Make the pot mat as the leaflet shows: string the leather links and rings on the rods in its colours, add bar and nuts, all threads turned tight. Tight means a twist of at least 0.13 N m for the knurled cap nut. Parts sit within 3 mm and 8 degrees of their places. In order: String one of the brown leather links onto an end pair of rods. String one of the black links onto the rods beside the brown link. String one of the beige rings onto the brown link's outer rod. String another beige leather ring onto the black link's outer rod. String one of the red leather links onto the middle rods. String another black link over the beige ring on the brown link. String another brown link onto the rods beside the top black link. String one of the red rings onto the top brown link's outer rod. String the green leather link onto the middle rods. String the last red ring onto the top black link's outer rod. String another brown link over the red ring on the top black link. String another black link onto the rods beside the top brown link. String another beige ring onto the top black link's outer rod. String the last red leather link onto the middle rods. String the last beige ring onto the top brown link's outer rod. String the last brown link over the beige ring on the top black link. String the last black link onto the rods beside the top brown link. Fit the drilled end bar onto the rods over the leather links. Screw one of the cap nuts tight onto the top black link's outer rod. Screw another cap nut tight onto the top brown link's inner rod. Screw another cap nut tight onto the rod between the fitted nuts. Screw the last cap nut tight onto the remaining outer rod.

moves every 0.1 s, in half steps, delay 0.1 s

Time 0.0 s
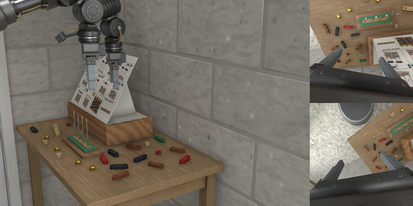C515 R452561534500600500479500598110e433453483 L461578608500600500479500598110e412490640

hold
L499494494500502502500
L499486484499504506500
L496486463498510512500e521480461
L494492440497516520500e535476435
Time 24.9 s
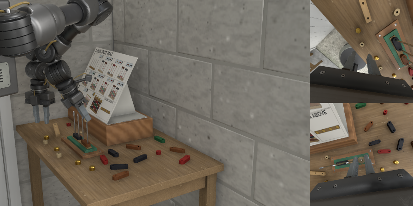C515 R435612601540588525554500416019e448506585 L384620623500600500595500470034e341522655

R500570500
R500580500
R500578500
R500562500e494554501
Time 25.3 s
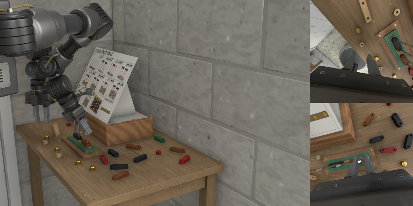C515 R435627601540588525554500416019e448520586 L384621623500600500595500470034e341522655

R498542500500500500512e494536501
R500520500e498514502
hold
hold
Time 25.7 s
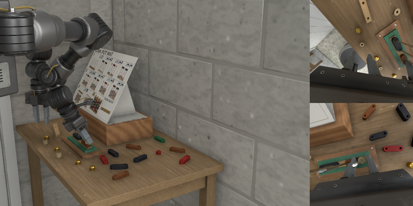C515 R435632601540588525554500416031e447525586 L384621623500600500595500470034e341522655

hold
hold
R496498497
R488492490 L502496502506500499500
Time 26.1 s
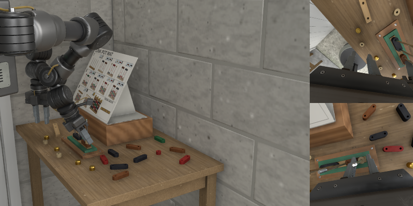C515 R435632601540588525554500416031e447525586 L384621623500600500595500470034e341522655

R480484474 L501496504513500496500
R485478445500506500500 L503508507521500494500
R500480419500512500540 L502526511530500491500
R533494412500518500540 L504534511537500488500
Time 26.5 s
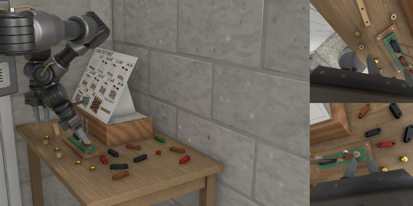C515 R432629594540588524552500414031e445524587 L384622624503599511595500470034e344522654

R569506418500524500540e544508479 L504534511539500488500
R595510441500528500536 L505534507537500488500e570522449
R606508463500530500500 L503534505532500489500e573516443
R608506484500532500500 L502526502526500492500e559518449
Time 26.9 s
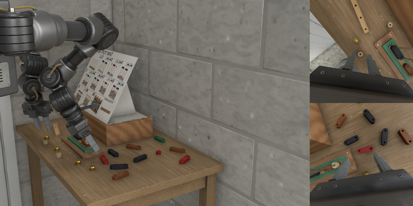C515 R449630579544588516534501406079e458524581 L385630626512592538595500470034e358528644

R608502496498534500500e607494421 L500518500517500495500e539520464
R605498504498534500500e593498420 L500510500509500497500
R605496506500534500500e583500421
R603496505502534500500e565500428
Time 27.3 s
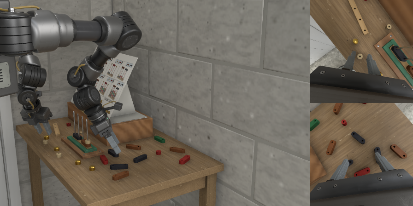C515 R471630579547588505511500401079e477523566 L385632626514588545595500470034e363531639

R601494505500536500500e553496440
R601496501500536500500 L498500500
R599496501500536500500e532506455
R602494499500534498500e532512453
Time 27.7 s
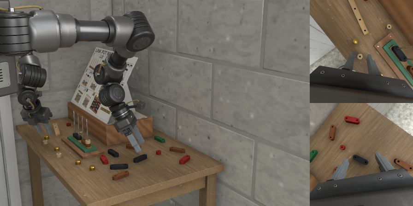C515 R491629580546588493485500401079e486523554 L385632626514588545595500470034e363530639

R602496497500534498500
R605498494500534500500
R605498494502532500500
R600502495502528498500
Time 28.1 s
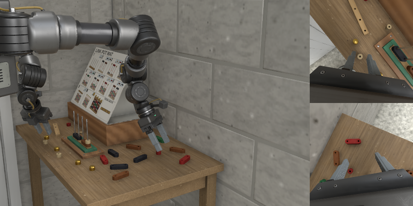C515 R510629579543588483465499407079e489525549 L385632626514588545595500470034e363530639

R592508495500526498500e496534499
R566516495500518500500
R541518497500512500500
R516512499
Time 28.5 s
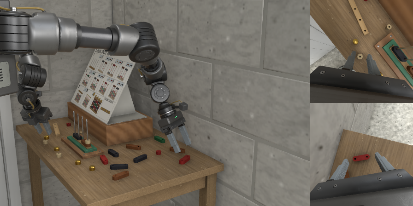C515 R527632578540589476449499414079e489532549 L385632626514588545595500470034e363530639

R504504501500502498500
hold
hold
hold
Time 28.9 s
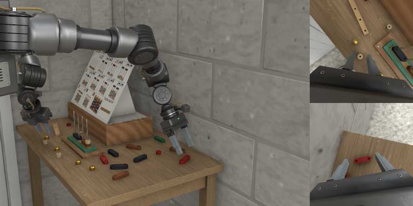C515 R528632578540588476449500414079e488532550 L385632626514588545595500470034e363530639

hold
hold
R498500502
hold
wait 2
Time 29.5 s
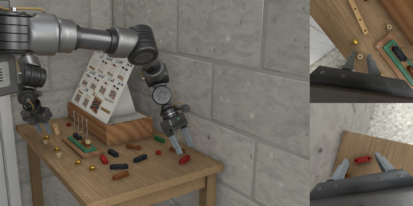C515 R528632578540588476449500414079e488533550 L385632626514588545595500470034e363530639

L500514500
L498530500
L498542500
L498542500
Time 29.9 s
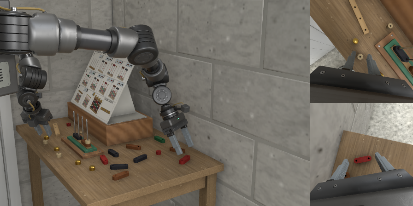C515 R528632578540588476449500414079e488533550 L385635626514588545595500470034e363533639

L500532500
L500520500500500498475
hold
hold
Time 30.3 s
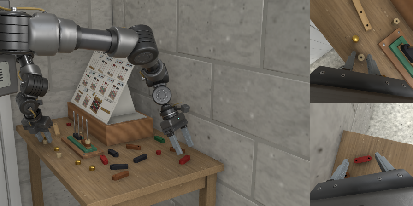C515 R528632578540588476449500414079e488533550 L385642626514588545595500470026e362539638

hold
L500496500
L502482500500502500500
L506462501500506500500
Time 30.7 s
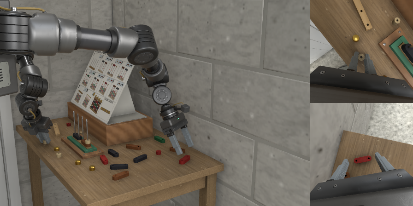C515 R528632578540588476449500414079e488533550 L385642626514588545595500470019e362539638

L522434502500520500500
L542412501500534502500
L562402503500548502500e486404524
L573404502500554500500e473406526
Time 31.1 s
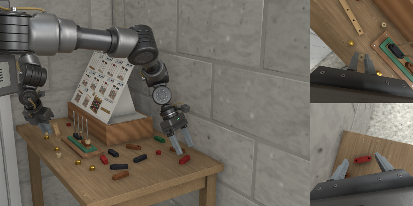C515 R528632578540588476449500414079e488533550 L391627627521588542589500454019e361523642

L580408508500558498500e462414530
L582412510500556500500
L580428510498546500500
L572448508498534500500
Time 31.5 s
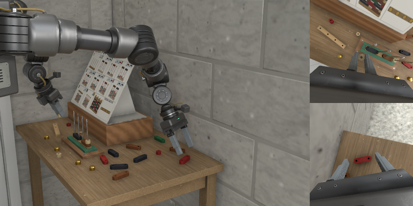C515 R528632578540588476449500414079e488533550 L407609628535588531565501424019e354508647

L552478507500522498500
L532502505500512498500
L512512502
hold
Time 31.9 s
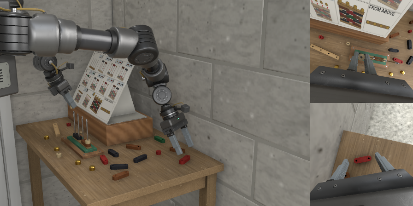C515 R528632578540588476449500414079e488533550 L416605630540588526554500416019e353508647

hold
L500500500
hold
L500502500
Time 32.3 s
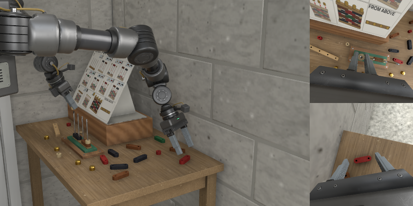C515 R528632578540588476449500414079e488533550 L416606630540588526554500416019e353508647

L498506500
L498510500
L500514500
L500512500
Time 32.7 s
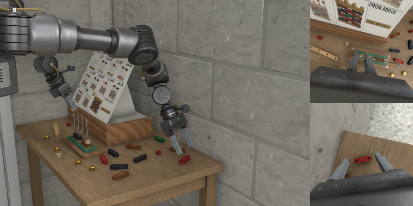C515 R528632578540588476449500414079e488533550 L416608630540588526554500416019e353509647

hold
hold
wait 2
R500514500 L500514500
R500530500e494536501 L500530500
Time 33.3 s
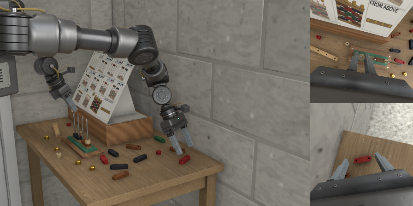C515 R528632578540588476449500414079e488533550 L416609630540588526554500416019e353511647

R500542500 L500554500
R500542500500502500500 L500570502
R500532502 L500582500e505566497
R498520500 L498578500e506562491
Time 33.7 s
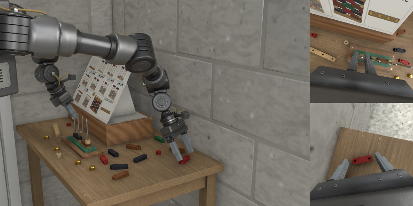C515 R528639578540588476448500414079e486540550 L416618630540588525554500416019e354519647

L498562500
R500504498500500500474 L498542500500500500512e494540501
L500520500e494526501
Le493512505
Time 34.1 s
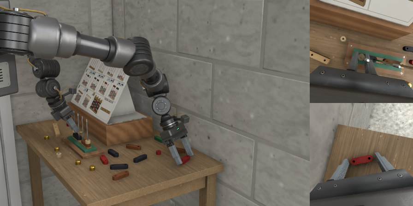C515 R528642578540588476448500415079e485542551 L416632630539588525554500416019e354530646

hold
hold
hold
R498496500 L498498500
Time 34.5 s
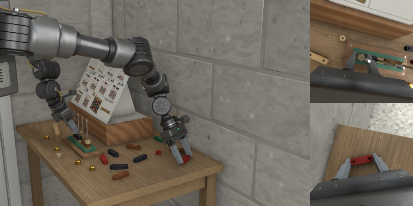C515 R528642578540588476448500415063e485542551 L416632630540588525554500416031e354531647

R496480501500498500500 L485490495
R487462504500496500500 L470480497500498500500
R463444514500490500500 L452470522500488500500
R435432523500482500500 L440468555500474500503
